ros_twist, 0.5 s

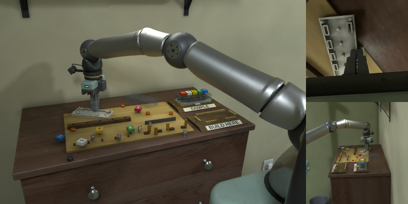R 641 395 24, 0 0 -100, 84 -55 0, 2. Base. Camera -296 517 433, 86 -33 -38, -35 -94 2

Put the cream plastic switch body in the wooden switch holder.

twist: {linear: {x: -0.016, y: -0.028, z: 0.078}, angular: {x: 0.00, y: 0.00, z: -0.19}}
gripper: {position: 0.000}
cmd_vel: {linear: {x: 0.000, y: 0.000}, angular: {z: 0.000}}
